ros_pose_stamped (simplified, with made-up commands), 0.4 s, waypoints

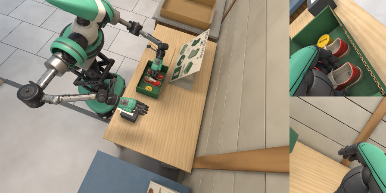R 555 -330 1021, 48 20 -85, 87 0 49, 96, tips 15 -12 123, 21 106 124, 4 106 125, -13 107 122, -28 104 102. L 540 60 837, -1 0 -100, 1 100 0, 46, tips 15 -16 124, 21 -77 126, 4 -77 125, -13 -78 122, -28 -80 110. Base. Camera 635 -632 1840, -7 42 -91, 94 34 8
right_pose: {position: {x: 0.5552, y: -0.3300, z: 1.0208}, orientation: {x: 0.662, y: 0.698, z: 0.250, w: 0.110}}
right_gripper: {position: 0.0960}
right_thumb: {thumb_x: 0.0150, thumb_y: -0.0121, thumb_z: 0.1230}
right_index: {index_x: 0.0211, index_y: 0.1057, index_z: 0.1242}
right_middle: {middle_x: 0.0040, middle_y: 0.1064, middle_z: 0.1253}
right_ring: {ring_x: -0.0125, ring_y: 0.1067, ring_z: 0.1216}
right_little: {little_x: -0.0282, little_y: 0.1044, little_z: 0.1022}
left_pose: {position: {x: 0.5397, y: 0.0598, z: 0.8371}, orientation: {x: -0.003, y: -1.000, z: -0.001, w: 0.004}}
left_gripper: {position: 0.0458}
left_thumb: {thumb_x: 0.0150, thumb_y: -0.0162, thumb_z: 0.1241}
left_index: {index_x: 0.0211, index_y: -0.0772, index_z: 0.1256}
left_middle: {middle_x: 0.0035, middle_y: -0.0768, middle_z: 0.1253}
left_ring: {ring_x: -0.0129, ring_y: -0.0779, ring_z: 0.1216}
left_little: {little_x: -0.0277, little_y: -0.0795, little_z: 0.1098}
base: {forward: 0.0000, left: 0.0000, turn_left: 0.000}

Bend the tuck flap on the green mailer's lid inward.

right_pose: {position: {x: 0.5705, y: -0.2972, z: 1.0429}, orientation: {x: 0.656, y: 0.699, z: 0.284, w: 0.033}}
right_gripper: {position: 0.0746}
right_thumb: {thumb_x: 0.0151, thumb_y: 0.0032, thumb_z: 0.1240}
right_index: {index_x: 0.0210, index_y: 0.0897, index_z: 0.1254}
right_middle: {middle_x: 0.0040, middle_y: 0.0907, middle_z: 0.1253}
right_ring: {ring_x: -0.0125, ring_y: 0.0908, ring_z: 0.1217}
right_little: {little_x: -0.0281, little_y: 0.0958, little_z: 0.1065}
left_pose: {position: {x: 0.5398, y: 0.0598, z: 0.8859}, orientation: {x: -0.011, y: -1.000, z: -0.002, w: 0.004}}
left_gripper: {position: 0.0462}
left_thumb: {thumb_x: 0.0151, thumb_y: -0.0163, thumb_z: 0.1241}
left_index: {index_x: 0.0211, index_y: -0.0779, index_z: 0.1256}
left_middle: {middle_x: 0.0036, middle_y: -0.0770, middle_z: 0.1252}
left_ring: {ring_x: -0.0129, ring_y: -0.0782, ring_z: 0.1217}
left_little: {little_x: -0.0276, little_y: -0.0794, little_z: 0.1097}
base: {forward: 0.0004, left: -0.0002, turn_left: 0.000}
